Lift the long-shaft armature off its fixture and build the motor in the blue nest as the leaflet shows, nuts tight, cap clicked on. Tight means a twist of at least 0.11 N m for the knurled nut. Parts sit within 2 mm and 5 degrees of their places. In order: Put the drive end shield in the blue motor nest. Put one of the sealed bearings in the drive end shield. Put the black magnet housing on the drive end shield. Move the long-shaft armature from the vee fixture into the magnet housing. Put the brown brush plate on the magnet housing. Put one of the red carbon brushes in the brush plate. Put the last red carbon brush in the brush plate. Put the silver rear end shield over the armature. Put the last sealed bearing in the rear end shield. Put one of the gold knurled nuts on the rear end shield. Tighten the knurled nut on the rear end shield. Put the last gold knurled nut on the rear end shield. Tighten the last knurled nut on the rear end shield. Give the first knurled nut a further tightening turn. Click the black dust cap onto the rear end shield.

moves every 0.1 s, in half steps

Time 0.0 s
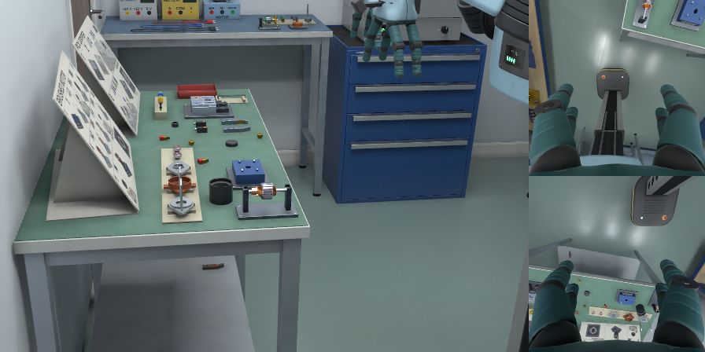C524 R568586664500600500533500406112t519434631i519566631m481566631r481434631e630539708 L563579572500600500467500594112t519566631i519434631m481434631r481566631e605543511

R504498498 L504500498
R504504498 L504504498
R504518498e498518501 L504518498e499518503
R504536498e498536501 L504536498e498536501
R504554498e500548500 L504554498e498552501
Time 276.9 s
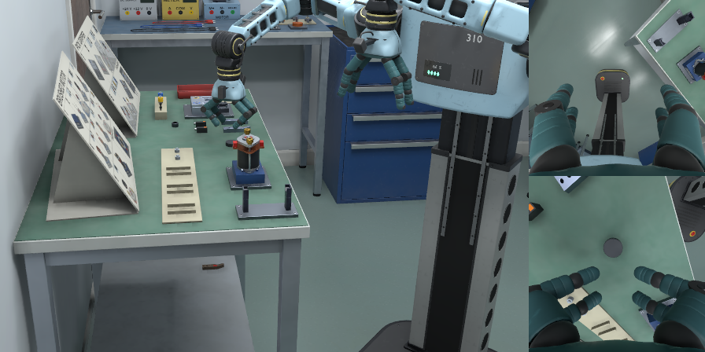C524 R479651675500600499593499462038t518473612i519527612m481527612r481473612e530569726 L557596576500600500420500560112t519566631i519434631m481434631r481566631e627560548

R502552514
R502532506
R503520501
hold
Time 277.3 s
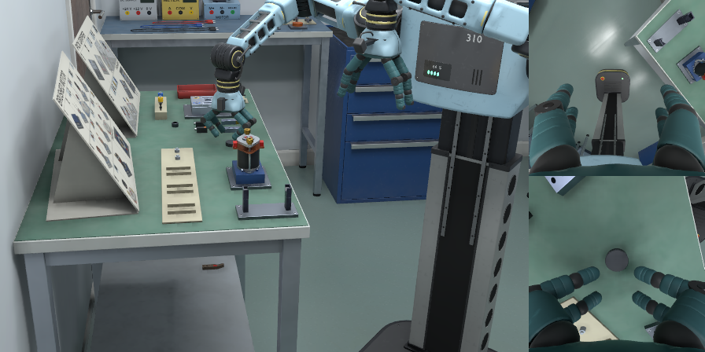C524 R478658677500600500593500462038t518473612i519527612m481527612r481473612e529570725 L557596576500600500420500560112t519566631i519434631m481434631r481566631e627560548

hold
hold
hold
hold
R503510501
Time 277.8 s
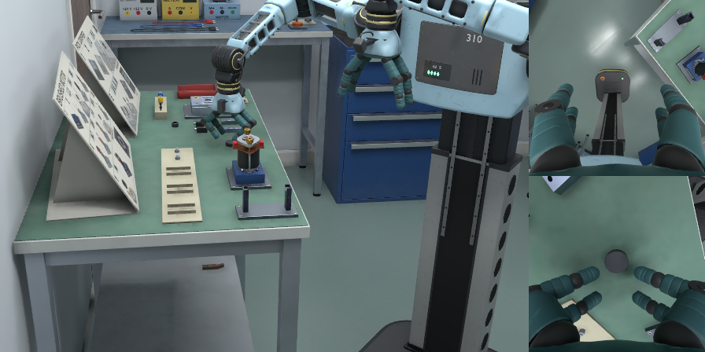C524 R478659677500600500593500462038t518473612i519527612m481527612r481473612e528570724 L557596576500600500420500560112t519566631i519434631m481434631r481566631e626560548

R503522501
R503530501
R503528501
R503522501
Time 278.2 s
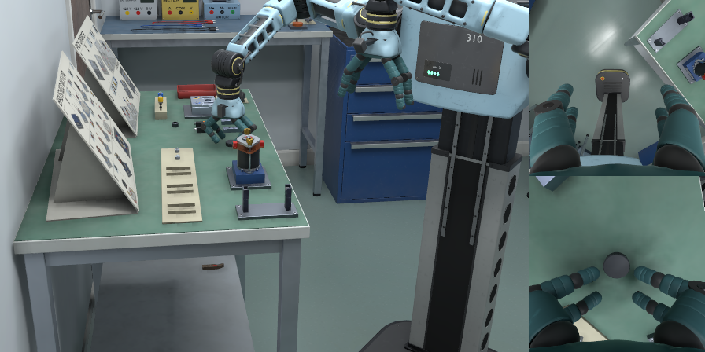C524 R478663677500600500593500462038t518473612i519527612m481527612r481473612e527571723 L557596576500600500420500560112t519566631i519434631m481434631r481566631e626560548

R503514501
R503508501
hold
hold
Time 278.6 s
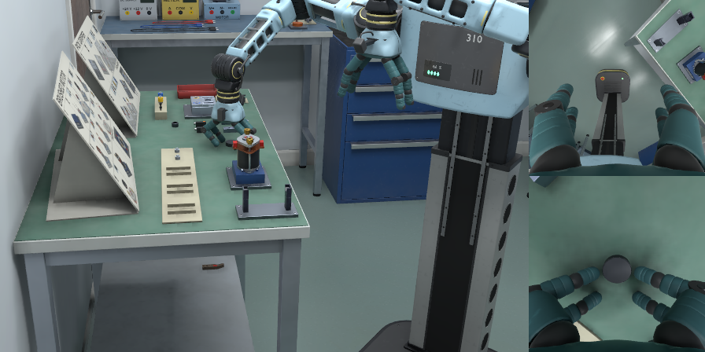C524 R478665677500600500593500462038t518473612i519527612m481527612r481473612e526571723 L557596576500600500420500560112t519566631i519434631m481434631r481566631e627560548

hold
hold
Rt500509497i500491497m500491497r500509497
Rt500502499i500497499m500497499r500503499
Rt500501498i500499498m500498498r500502498
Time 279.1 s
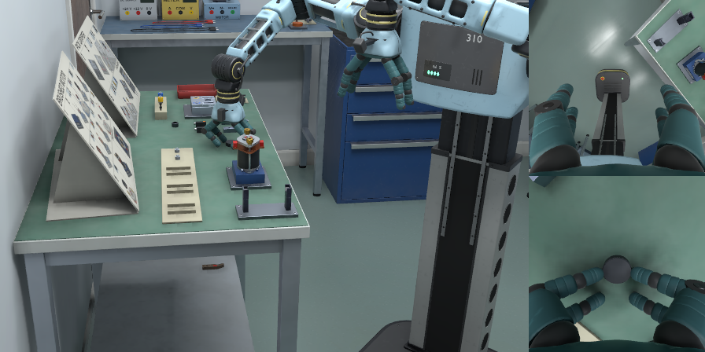C524 R478665677500600500593500462030t518477610i519523611m481523610r481477610e526571723 L557596576500600500420500560112t519566631i519434631m481434631r481566631e627560548

Rt500502498i500497498m500498498r500502498
Rt500506497i500493496m500493496r500507496
Rt500506497i500492496
Rt500503499i500495498m500496498
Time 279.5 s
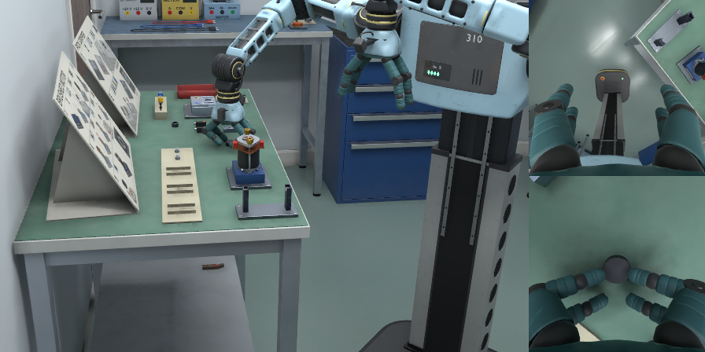C524 R478665677500600500593500462022t518481608i519519607m481518607r481482607e526571723 L557596576500600500420500560112t519566631i519434631m481434631r481566631e626560548

Rt500502499m500498499
R502492499t500503500i500496499m500498500r500502500
R502478499r500502500
R502466499t500504499i500495498m500497499r500502499
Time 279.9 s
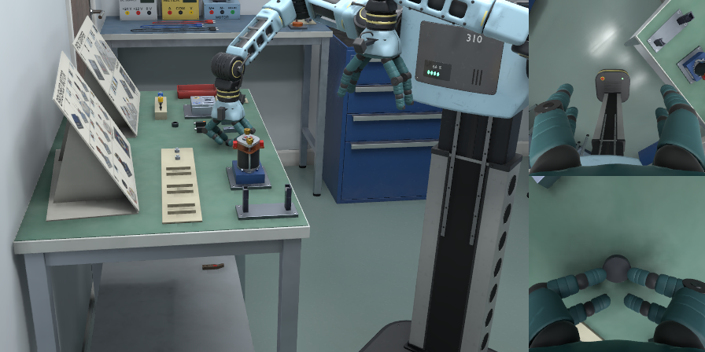C524 R478664677500600500593500462022t518481609i519519608m481516607r481484607e527571723 L557597576500600500420500560112t519566631i519434631m481434631r481566631e626560548

R504460500t500505498i500493497m500496499r500503499
R504464500i500492496r500504498
R503472501i500493497m500498500r500502500e507502506
R502480499t500504498i500495498m500501501r500499501
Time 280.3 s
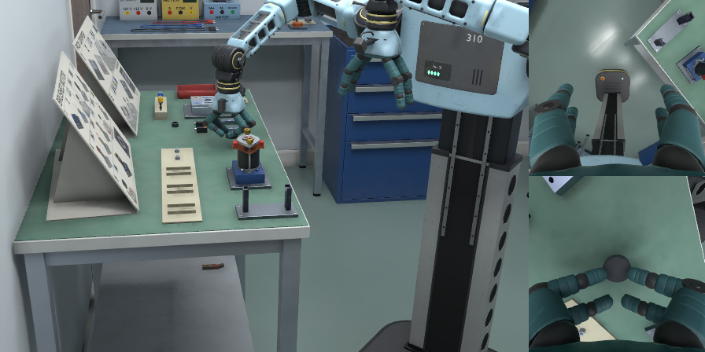C524 R478658677500600500593500462021t518482609i519519609m481513606r481487605e529570724 L558596576500600500420500560112t519566631i519434631m481434631r481566631e627560548

hold
Rt500503499i500495498m500502501r500498502
Ri500496499m500502502r500498502
Rt500502500m500502502r500498502
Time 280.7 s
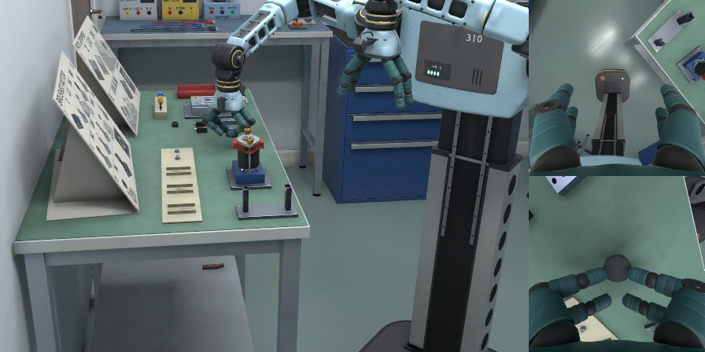C524 R478658677500600500593500462021t518482609i519520610m481515607r481485607e529570725 L557596576500600500420500560112t519566631i519434631m481434631r481566631e626560548

Ri500497499m500502501r500498501
R503498501
hold
hold
R503482501i500498499m500501501r500499501
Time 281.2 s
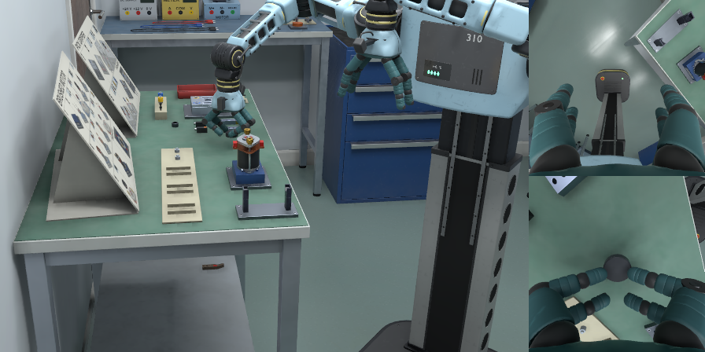C524 R478658677500600500593500462021t518482610i519519610m481516608r481484608e529570725 L557596576500600500420500560112t519566631i519434631m481434631r481566631e627560548

R503464497500502500500
R507438480500506500500
R512418456500510500500t500501499
R519402425498516501500
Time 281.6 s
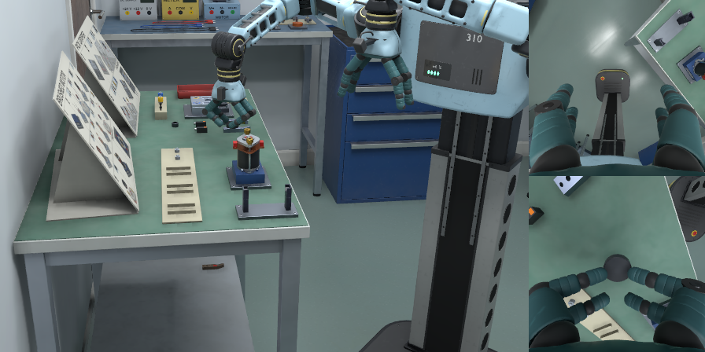C524 R479648673500600500591500459021t518482609i519520610m481517609r481483609e530569725 L557596576500600500420500560112t519566631i519434631m481434631r481566631e627560548

R523394398498520501500t500500499
R526394379497524499500t500501500
R528400369497528499500
R530424358497530499500
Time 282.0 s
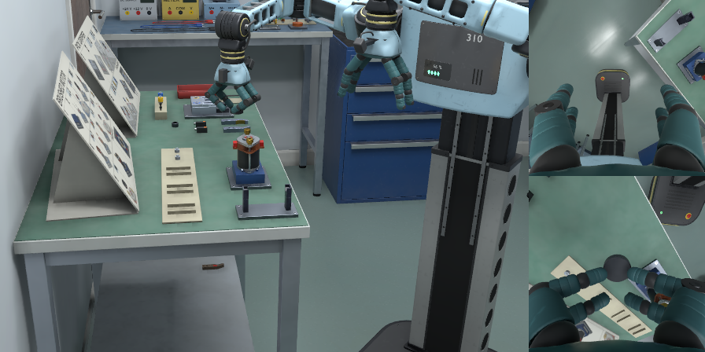C524 R482633655500600499585500448021t518482610i519519610m481517609r481483609e525572721 L557596576500600500420500560112t519566631i519434631m481434631r481566631e626560548

R532450348497532499500
R536472340496534500500
R536490340496534500500
R530510364496528502500
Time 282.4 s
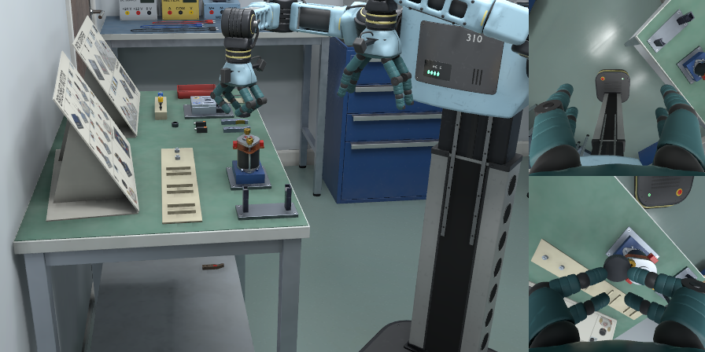C524 R487628631500600498575499434021t518482610i519519610m481517609r481483609e512580707 L557596576500600500420500560112t519566631i519434631m481434631r481566631e626560548

R524526397498522501500
R517536437
R510536468
R506528489
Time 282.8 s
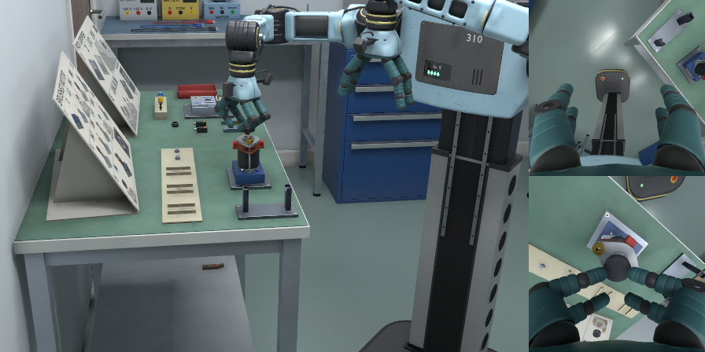C524 R489634620499600498570499428021t518482610i519519610m481517609r481483609e507586696 L557596576500600500420500560112t519566631i519434631m481434631r481566631e626560548

R506520498
R504510498498500501500
R504504498
hold
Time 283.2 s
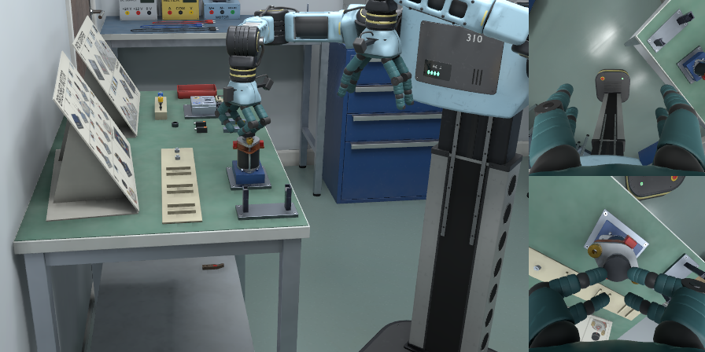C524 R489636620499600497570499428021t518482610i519519610m481517609r481483609e507586696 L557596576500600500420500560112t519566631i519434631m481434631r481566631e626560548

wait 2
R503502501
R504506498
R504510498
R504508498
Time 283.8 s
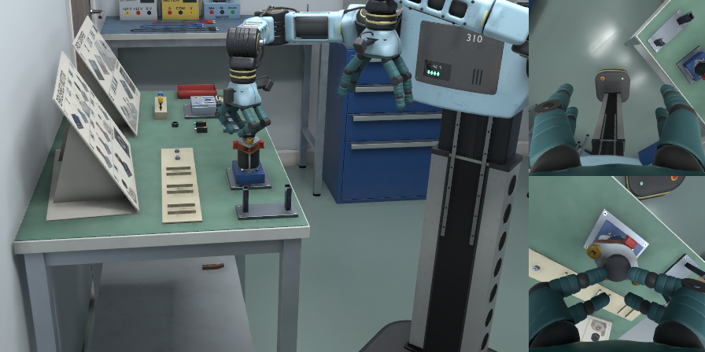C524 R489637620499600497570499428021t518482610i519519610m481517609r481483609e507587696 L557596576500600500420500560112t519566631i519434631m481434631r481566631e626560548

R504506500
hold
hold
hold
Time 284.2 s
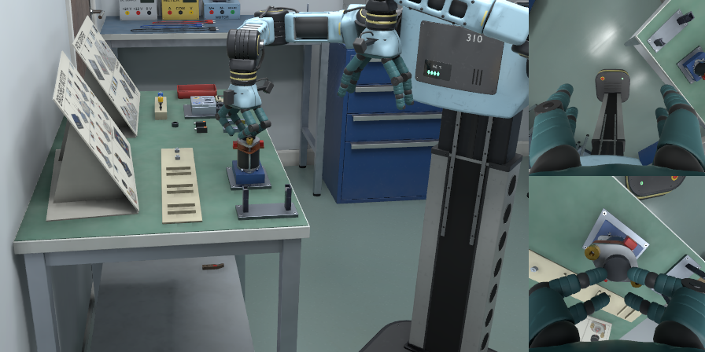C524 R489637620499600497570499428021t518482610i519519610m481517609r481483609e507587696 L557596576500600500420500560112t519566631i519434631m481434631r481566631e626560548

R503504501
R503508501t500500499m500501500r500499500
R503512501
R503514501i500501501
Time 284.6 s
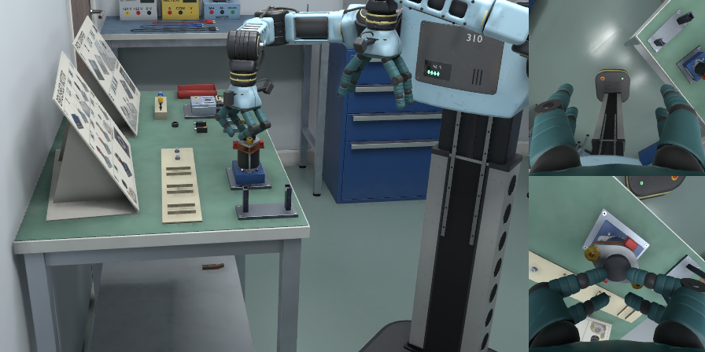C524 R489638620499600497570498428019t518482609i519517608m481518609r481482609e507587696 L558596576500600500420500560112t519566631i519434631m481434631r481566631e626560548

R502516499
R502518499
hold
Ri500502504
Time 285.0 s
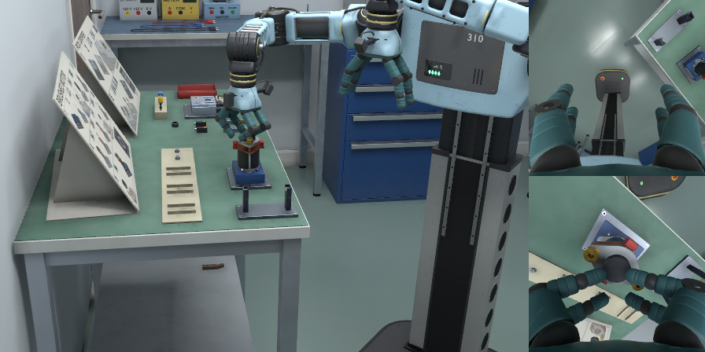C524 R489639620499600497570498428020t518481608i519517606m481518609r481482609e507587696 L558596576500600500420500560112t519566631i519434631m481434631r481566631e626560548

R503510501i500502505
R503504501
R503498501t500502501i500503506
R503496501i500503506
R503496501t500502501i500503506
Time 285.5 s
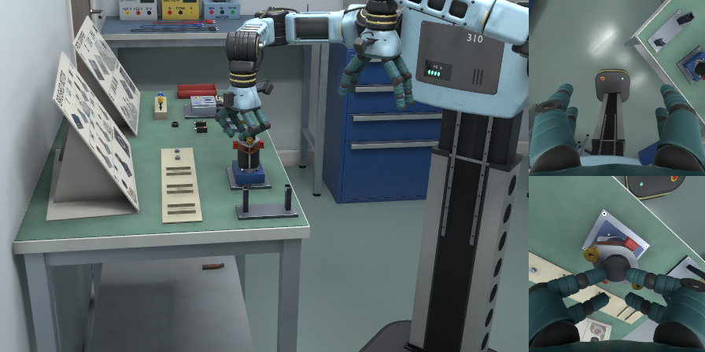C524 R489638620500600497570498428019t518481609i519517608m481518609r481482609e507587696 L557597576500600500420500560112t519566631i519434631m481434631r481566631e626560548

Ri500504505
Ri500504505
Rt500502499
Rt501502498
hold
Ri500505504
Rt500502498
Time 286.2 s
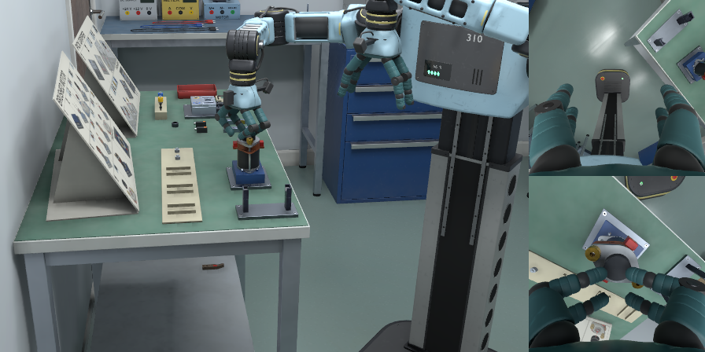C524 R489638620500600497570498428019t519482609i519517610m481518609r481482609e507587696 L557596576500600500420500560112t519566631i519434631m481434631r481566631e626560548

R503498501500500500500t500502498
hold
Rt500499500i500505503
R504500498
Rt499498501i500504502
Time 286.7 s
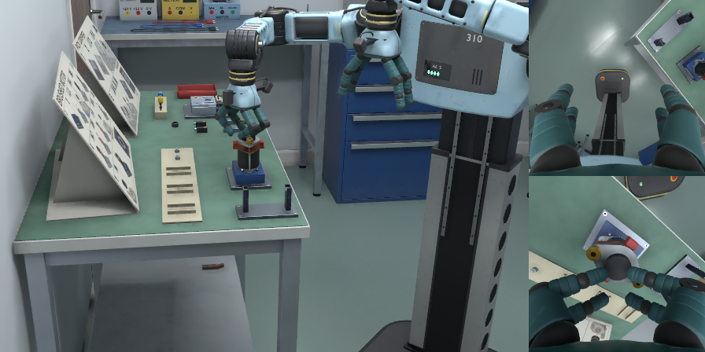C524 R489638620500600497570498428020t519483608i519519611m481518609r481482609e507587696 L557596576500600500420500560112t519566631i519434631m481434631r481566631e626560548

Ri500504501
hold
Ri500499498
Ri500497497
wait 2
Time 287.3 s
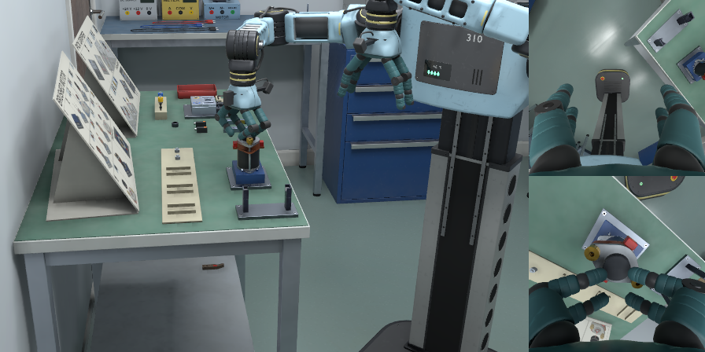C524 R489638620500600497570498428021t518482609i519519609m481518609r481482609e507587696 L557596576500600500420500560112t519566631i519434631m481434631r481566631e626560548

R503498501t500491502i500507502m500509502r500491502
Ri500508502
hold
hold
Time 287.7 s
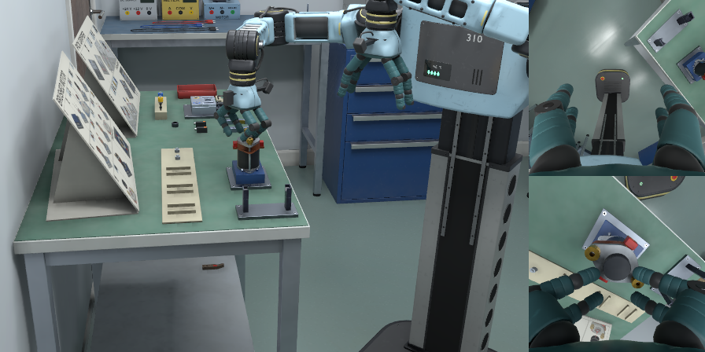C524 R489638620500600497570498428036t518474611i519526611m481526611r481474611e507587696 L557596576500600500420500560112t519566631i519434631m481434631r481566631e626560548

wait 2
R503492501
R503480501
R503460501
R504436500
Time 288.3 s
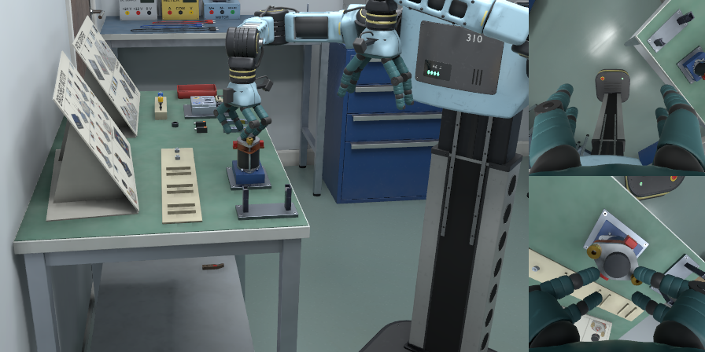C524 R489636620500600497570498428037t518474611i519527611m481527611r481473611e507586696 L557596576500600500420500560112t519566631i519434631m481434631r481566631e626560548

R504416500
R504406500
R503412501
R503428501
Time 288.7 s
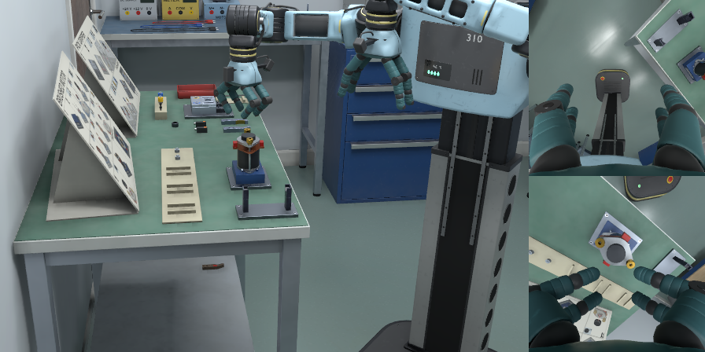C524 R489623620499600497570498428037t518474611i519527611m481527611r481473611e506585695 L557596576500600500420500560112t519566631i519434631m481434631r481566631e626560548

R503448501
R504466500
R504480500
R503488501
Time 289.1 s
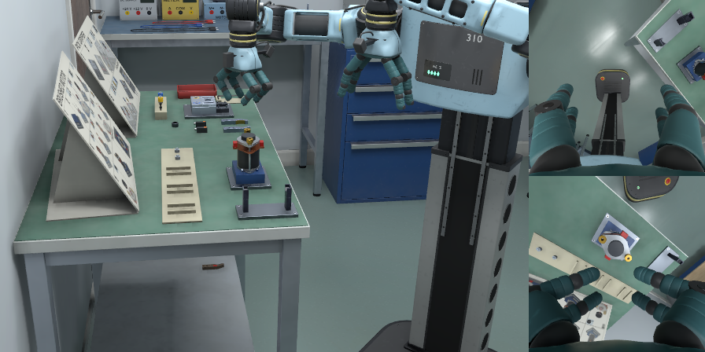C524 R489616620500600497570498428037t518474611i519527611m481527611r481473611e506584693 L557596576500600500420500560112t519566631i519434631m481434631r481566631e626560548

hold
hold
hold
hold
R504512500
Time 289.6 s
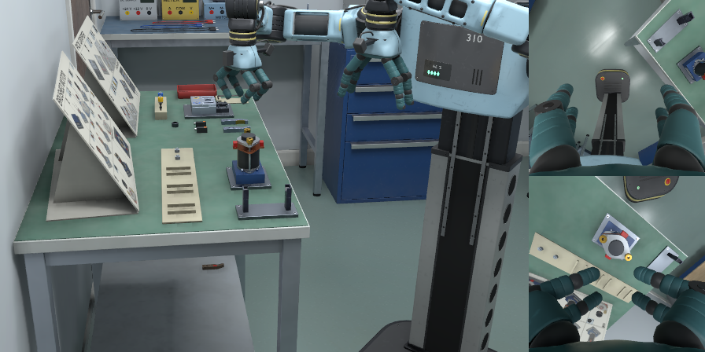C524 R489615620500600497570498428037t518474611i519527611m481527611r481473611e506584693 L557596576500600500420500560112t519566631i519434631m481434631r481566631e626560548

R504528498
R504552498503500501500
R504570500504500500500
R504580500504500500500
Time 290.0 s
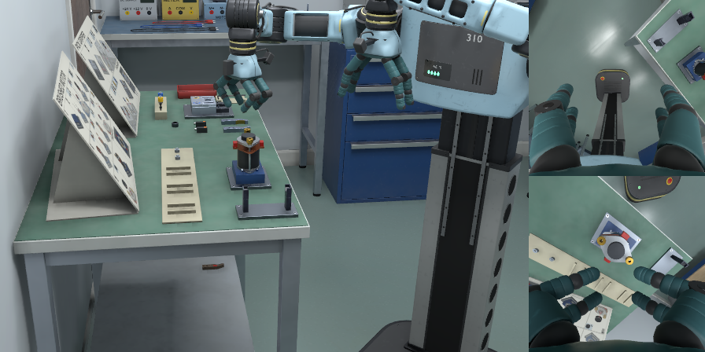C524 R489622620500600498570499428037t518474611i519527611m481527611r481473611e506585693 L557596576500600500420500560112t519566631i519434631m481434631r481566631e626560548

R503580501
R503570501503500501500
R503558501
R504544500
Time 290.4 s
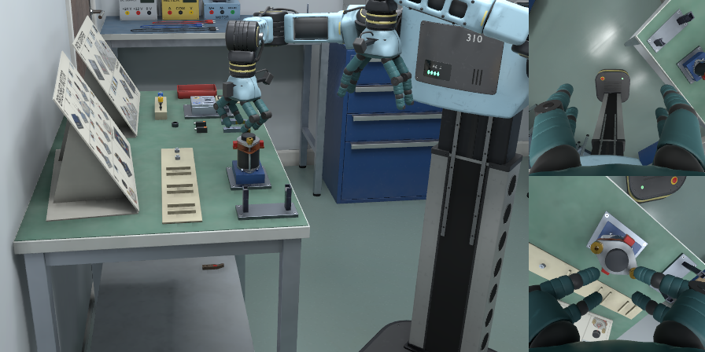C524 R489634620500600500570500428037t518474611i519527611m481527611r481473611e506587694 L557596576500600500420500560112t519566631i519434631m481434631r481566631e626560548

R504532500
R504522500
R503514501
hold
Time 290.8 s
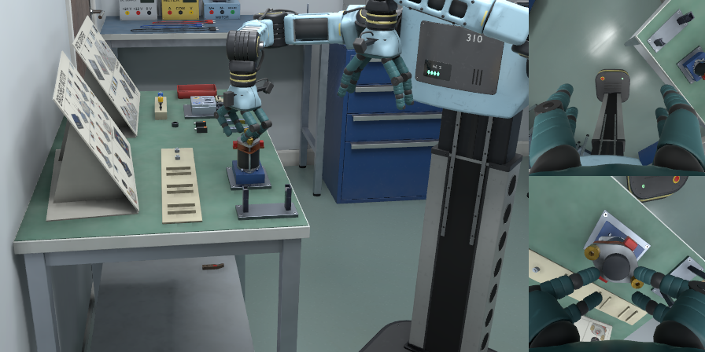C524 R489638620499600500570501428037t518474611i519527611m481527611r481473611e507588694 L557596576500600500420500560112t519566631i519434631m481434631r481566631e626560548

hold
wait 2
R504500500t500504498i500496498m500496498r500504498
Rt500501499i500498499m500499499r500502499
R503502503t500503499i500495498m500495498r500505498
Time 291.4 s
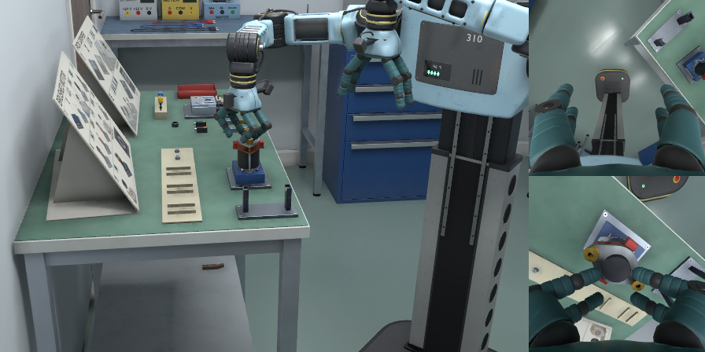C524 R489639620499600500570500428033t518475610i519525610m481525610r481475610e507588695 L557596576500600500420500560112t519566631i519434631m481434631r481566631e626560548

R503500501t500504499i500497499m500497499r500503499
Ri500496499m500496499r500504499
Rt500503500
Rt500502499i500495498m500495498r500505498
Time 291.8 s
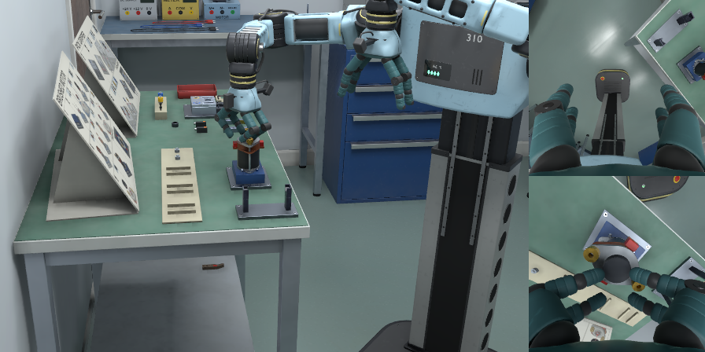C524 R489639620499600500570500428026t518479609i519521609m481521609r481479609e507588695 L557596576500600500420500560112t519566631i519434631m481434631r481566631e626560548

Rt500502499
R503496501t500503498i500495498m500495498r500505498
hold
R503494501t500503499i500496499r500503499
Ri500495498m500497499r500503499
R503494501t500504499i500494497m500497499r500503499
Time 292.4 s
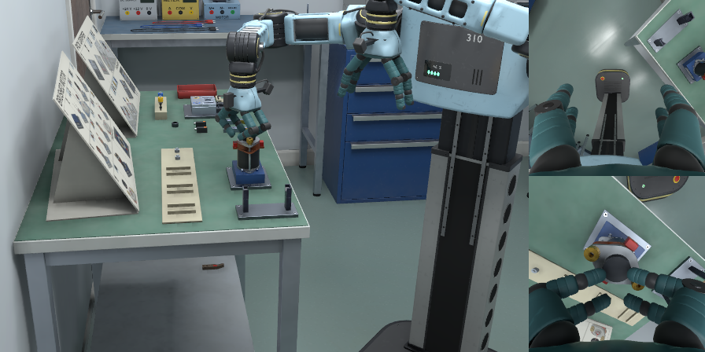C524 R489639620499600500570500428022t518481608i519519609m481515607r481485607e507588695 L557597576500600500420500560112t519566631i519434631m481434631r481566631e626560548

Rt500505498i500493496m500497499r500503499
Ri500491496m500497499r500503499
Ri500492496r500501500
Rt500503499i500494497m500501501r500499501
Ri500495498m500502502r500497502
Rt500502499i500496498m500503502
Ri500497498m500503501r500497501
Rt500501499m500503501
Rr500498501
R503500501i500498499m500502501
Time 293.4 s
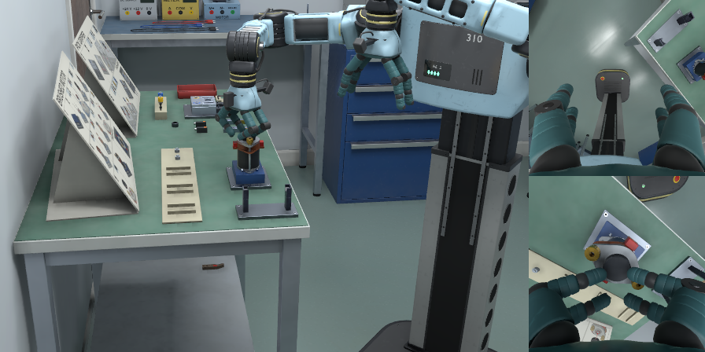C524 R489638620499600500570501428021t518481609i519519610m481517608r481484608e507588695 L557596576500600500420500560112t519566631i519434631m481434631r481566631e626560548

R503502501t500501500
hold
Ri500497498
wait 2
Ri500499499
Ri500500501
Rt500498500i500502500m500502500r500498500
Rt500495500i500504500m500505500r500495500
R504502500t500491503i500509502m500509502r500490502
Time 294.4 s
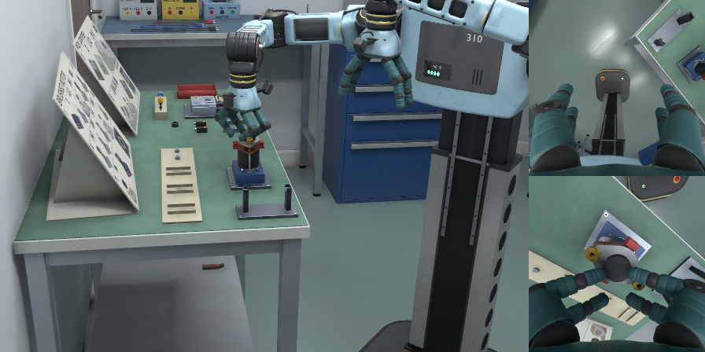C524 R489639620499600500570500428026t518479609i519521609m481520609r481481609e507588695 L557597576500600500420500560112t519566631i519434631m481434631r481566631e626560548

Ri500509503
Rt500496502i500505502m500506502r500494502
hold
R503492501
R503480501
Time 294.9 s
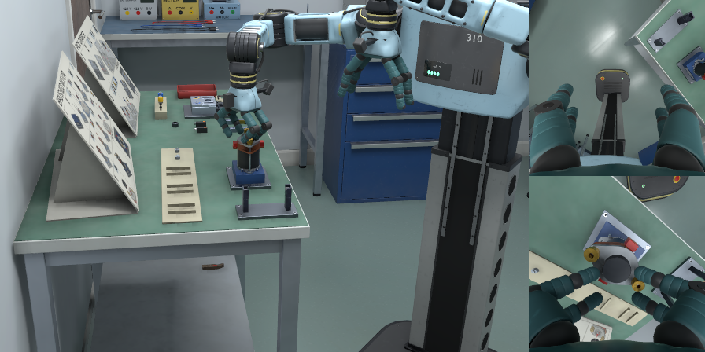C524 R490639620499600500570500428038t518473611i519527612m481527611r481474611e507588695 L557596576500600500420500560112t519566631i519434631m481434631r481566631e626560548

R503458501
R503432501
R503412501
R504404500
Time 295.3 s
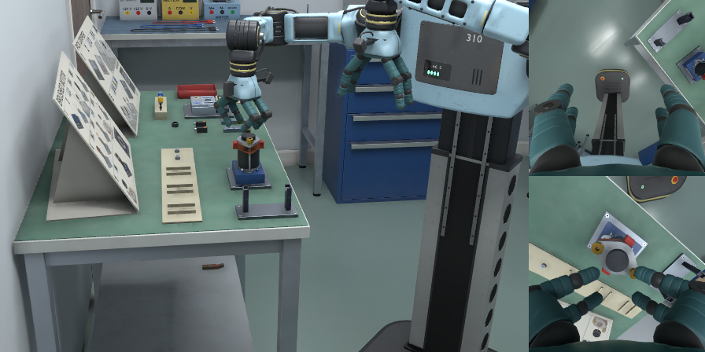C524 R489630620499600500570500428038t518473611i519527612m481527611r481474611e506587694 L557596576500600500420500560112t519566631i519434631m481434631r481566631e626560548

R504412500
R503430501
R503450501
R502468499
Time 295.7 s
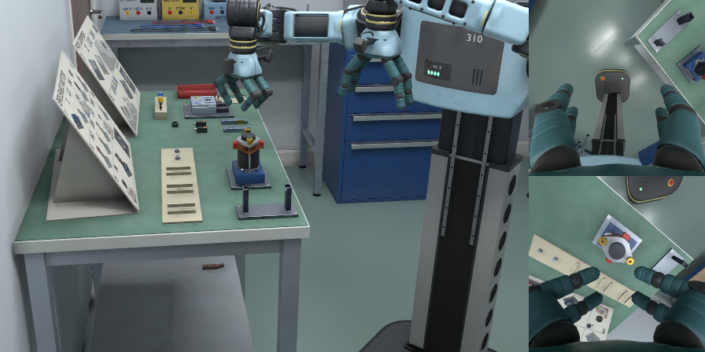C524 R489619620499600500570500428038t518473611i519527612m481527611r481474611e506585692 L557596576500600500420500560112t519566631i519434631m481434631r481566631e626560548

R502480499
hold
hold
hold
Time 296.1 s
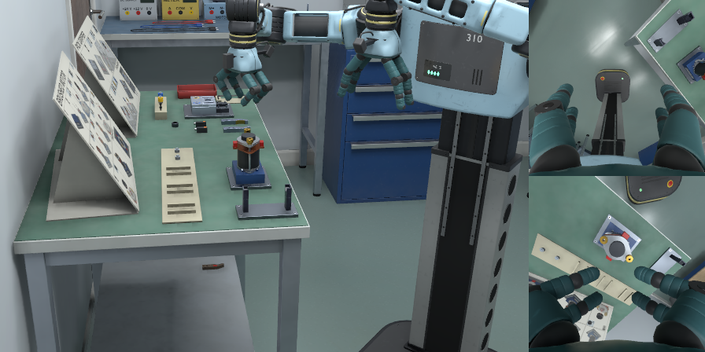C524 R489616620499600500570500428038t518473611i519527612m481527611r481474611e505585691 L557596576500600500420500560112t519566631i519434631m481434631r481566631e626560548

R504498500
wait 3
R503516501
R503536501
R503564501
